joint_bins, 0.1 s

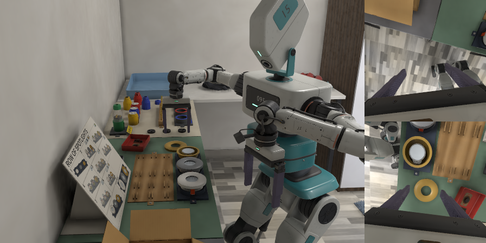R joints 116 100 -108 124 -88 96 -43, 305 -433 104, 2 5 -100, 92 -39 0, 101. L joints 103 70 -86 126 103 -100 57, 348 289 169, 0 0 -100, 0 -100 0, 128. Torso joints 297. Base. Camera 980 1077 778, -39 -85 -36, -90 43 -1

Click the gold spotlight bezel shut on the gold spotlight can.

123 128 124 125 122 122 124 255 128 128 128 128 128 128 128 255 128 128 128 128
